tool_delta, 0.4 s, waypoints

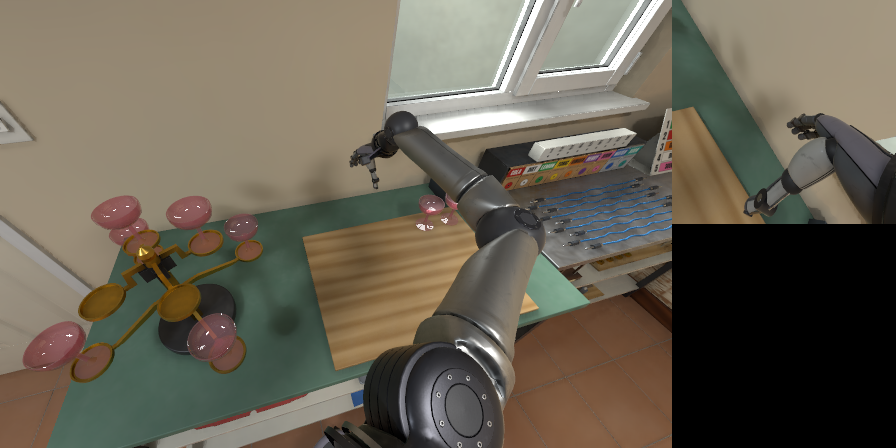R 77 438 611, -1 100 1, -48 -1 88, 81, tips 12 -17 100, 18 96 100, 3 96 101, -11 97 99. Base. Head -50 46. Camera 695, 0 72 69, 100 0 0

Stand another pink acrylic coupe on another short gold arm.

R339455566501500557500t500500500i500500500m500500500r500500500 B500500500 E501500
